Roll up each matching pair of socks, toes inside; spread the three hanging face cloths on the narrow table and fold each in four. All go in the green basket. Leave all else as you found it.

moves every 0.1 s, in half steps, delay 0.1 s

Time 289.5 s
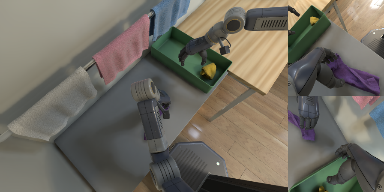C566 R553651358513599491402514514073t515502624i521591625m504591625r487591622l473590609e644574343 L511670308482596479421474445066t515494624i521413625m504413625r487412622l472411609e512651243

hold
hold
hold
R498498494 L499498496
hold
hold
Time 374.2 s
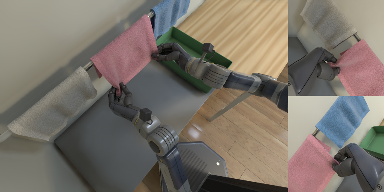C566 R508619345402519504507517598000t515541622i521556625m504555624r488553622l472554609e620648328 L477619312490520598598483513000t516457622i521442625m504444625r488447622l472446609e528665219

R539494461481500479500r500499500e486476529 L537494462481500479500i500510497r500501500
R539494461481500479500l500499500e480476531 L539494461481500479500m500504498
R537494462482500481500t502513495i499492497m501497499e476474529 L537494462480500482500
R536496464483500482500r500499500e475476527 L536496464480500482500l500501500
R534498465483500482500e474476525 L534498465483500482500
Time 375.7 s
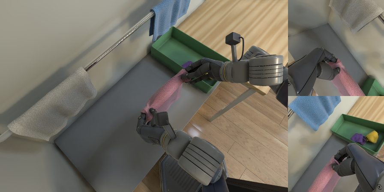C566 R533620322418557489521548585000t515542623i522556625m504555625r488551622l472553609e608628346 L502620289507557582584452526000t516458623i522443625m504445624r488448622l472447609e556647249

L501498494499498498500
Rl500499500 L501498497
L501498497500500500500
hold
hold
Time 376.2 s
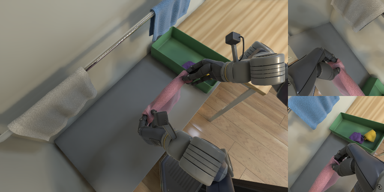C566 R533621322419557488522548585000t515542623i521555625m504555625r488551622l472553609e609627346 L502620288508558581583451527000t516458623i522443625m504445624r488448622l472447609e558646249

hold
L499500498
hold
hold
hold
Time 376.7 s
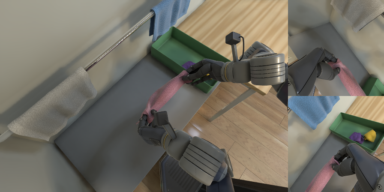C566 R533621322419557488522548585000t515542623i521555625m504555625r488551622l472552609e609627346 L502621288508558581583451527000t516458623i522443625m504445624r488448622l472447609e557647249

hold
hold
hold
hold
hold
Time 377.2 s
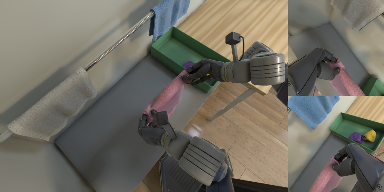C566 R533621322419557488522548585000t515542623i521555625m504555625r488551622l472552609e609627346 L502621288507558581583451527000t516458623i522443625m504445624r488448622l472447609e557647249

hold
hold
hold
hold
hold
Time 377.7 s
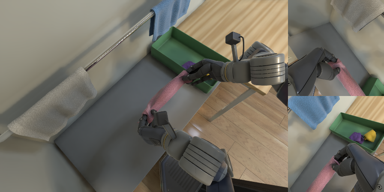C566 R533621322419557488522548585000t515542623i521555625m504555625r488551622l472552609e609627346 L502621288507558581583451527000t516458623i522443625m504445624r488448622l472447609e557647249

hold
hold
hold
hold
hold
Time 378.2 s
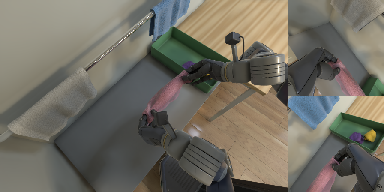C566 R533621322419557488522548585000t515542623i521555625m504555625r488551622l472552609e609627346 L502621288507558581583451527000t516458623i522443625m504445624r488448622l472447609e557647249

hold
hold
hold
hold
hold
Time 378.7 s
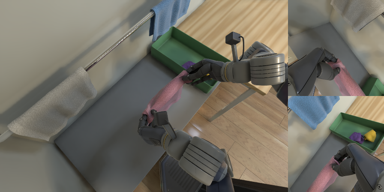C566 R533621322419557488522548585000t515542623i521555625m504555625r488551622l472552609e609627346 L502621288507558581583451527000t516458623i522443625m504445624r488448622l472447609e557647249

hold
hold
hold
hold
hold
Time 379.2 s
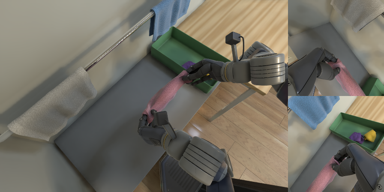C566 R533621322419557488522548585000t515542623i521555625m504555625r488551622l472552609e609627346 L502621288507558581583451527000t516458623i522443625m504445624r488448622l472447609e557647249

hold
hold
hold
hold
hold
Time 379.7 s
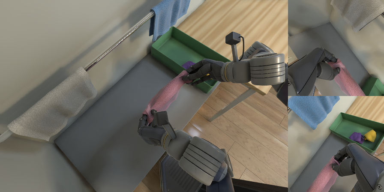C566 R533621322419557488522548585000t515542623i521555625m504555625r488551622l472552609e609627346 L502621288507558581583451527000t516458623i522443625m504445624r488448622l472447609e557647249

hold
hold
hold
hold
hold
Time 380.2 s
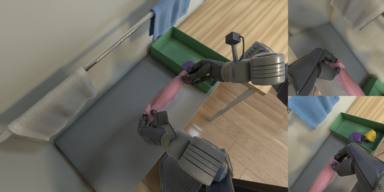C566 R533621322419557488522548585000t515542623i521555625m504555625r488551622l472552609e609627346 L502621288507558581583451527000t516458623i522443625m504445624r488448622l472447609e557647249

hold
hold
hold
hold
hold
